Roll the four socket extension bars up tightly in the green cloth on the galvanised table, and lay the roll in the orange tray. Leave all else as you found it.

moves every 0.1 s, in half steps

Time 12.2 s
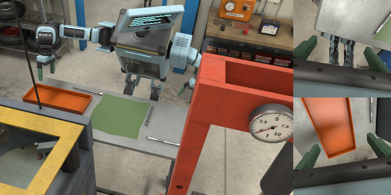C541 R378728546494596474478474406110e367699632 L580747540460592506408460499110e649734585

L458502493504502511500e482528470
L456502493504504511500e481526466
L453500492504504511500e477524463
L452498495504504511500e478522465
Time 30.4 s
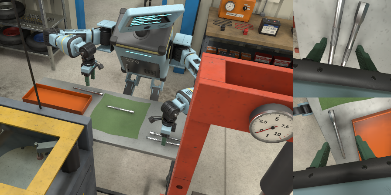C541 R433742561500600500472500404060e374697605 L546767477500600500525500597068e605707527

R411488556e464508610
R424488550e475508598
R443492538
R465494522
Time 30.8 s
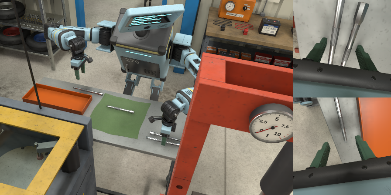C541 R418740570500600500472500404060e368699626 L546766477500600500525500597068e605707527

R484498509
hold
hold
hold
hold
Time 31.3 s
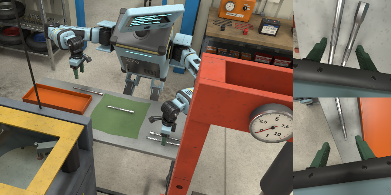C541 R417740571500600500472500404060e367699628 L546767477500600500525500597068e605707527

R502500499
hold
hold
hold
R513522494500502500486 L500500500500500500460
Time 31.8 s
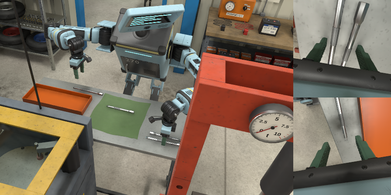C541 R418740571500600500472500404060e367699628 L546767477500600500525500597068e605707527

R526544489 L502500499500500500460
R536558486 L502500499500500500460
R539564485 L502500499500500500460
R538566488 L500500500500500500461
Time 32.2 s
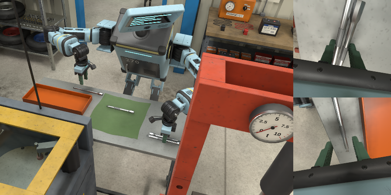C541 R425752568500600501471501404046e368702620 L546766477500600500525500597031e605707527

R530562490
R521556493
R511546496
R504540499e501508496
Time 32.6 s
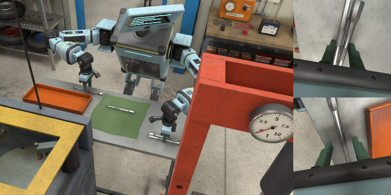C541 R430764566500600501471501404046e369707615 L546766477500600500525500597030e605707527

R500534500
R500520500
hold
hold
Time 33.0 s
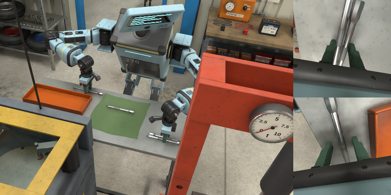C541 R430769566500600500471500404046e369708615 L546766477500600500525500597030e605707527

hold
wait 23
R500502500502500499460
R500500500502500499460
R500500500500500500460
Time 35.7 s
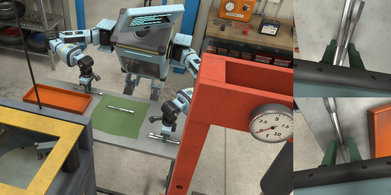C541 R430769566500600500471500404019e370708614 L546766477500600500525500597030e605707527

hold
hold
hold
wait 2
R504470494
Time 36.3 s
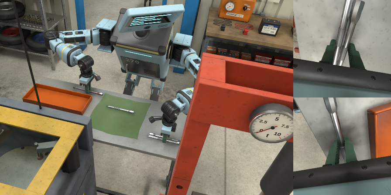C541 R430768566500600500471500404014e370708615 L546766477500600500525500597030e605707527

R512438486
R524418471
R536416457
R555442436e540462411
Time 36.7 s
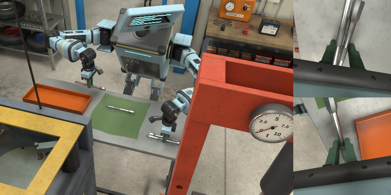C541 R436751558500600500471500404014e373702606 L546766477500600500525500597030e605707527

R569476421500498500500
R575492413500498500500
R578498411
R578500411
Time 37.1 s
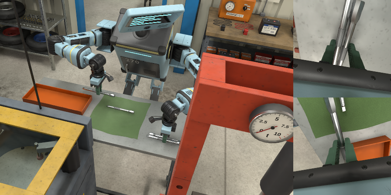C541 R453749540500600501472501404014e386698584 L546766477500600500525500597030e605707527

R577498412e581492419
R576498410497498499500e582490429
R571498416
R558500433
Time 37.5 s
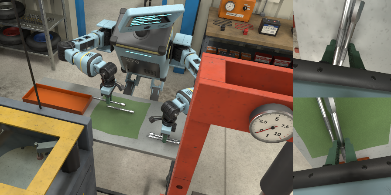C541 R469749522500600501473501404014e404697568 L546766477500600500525500597030e605707527

R540500453
R519500475
R505500490
hold
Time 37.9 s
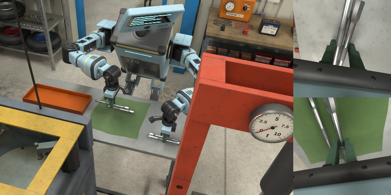C541 R473749517500600500473500404014e411697563 L546766477500600500525500597030e605707527

hold
hold
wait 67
R515518506
R526538510
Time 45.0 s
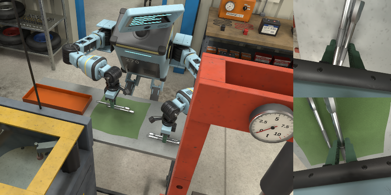C541 R475752518500600500473500404014e412698563 L546766477500600500525500597030e605707527

R532552515
R532554513500502500500e516520491
R524548509
R516542505
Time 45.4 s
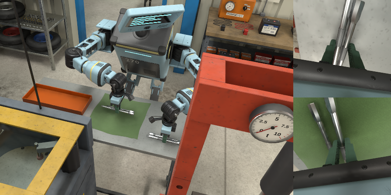C541 R481763520500600500472500404014e415703561 L546766477500600500525500597030e605707527

R508536504
R503532501
R500518500
hold
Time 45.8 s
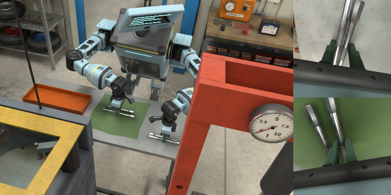C541 R481768520500600500472500404014e416707560 L546766477500600500525500597030e605707527

hold
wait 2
R499506503502500499511
hold
R500506500
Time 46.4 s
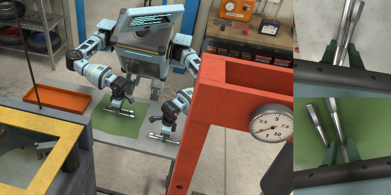C541 R482768520500600500472500404025e416707561 L546766477500600500525500597030e605707527

hold
R498496501
R499478503
R502466508
R509470520
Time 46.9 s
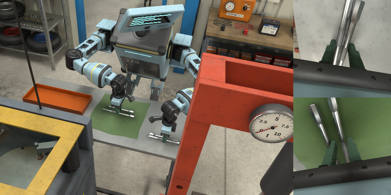C541 R482764521500600500472500404025e415705561 L546766477500600500525500597030e605707527

R510482524
hold
R501498504
hold
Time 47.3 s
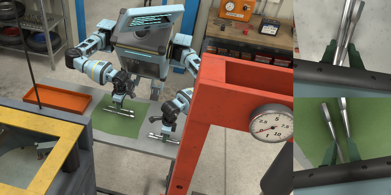C541 R483762524500600500472500404025e415704561 L546766477500600500525500597030e605707527

hold
hold
R500500500500500500540
R500502500500500500540
R500502500500500500539
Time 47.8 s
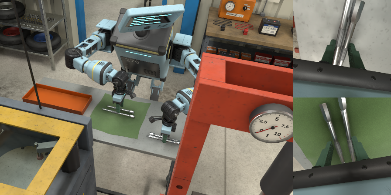C541 R483762524500600500472500404051e415704561 L546766477500600500525500597030e605707527

hold
hold
hold
hold
R500508500
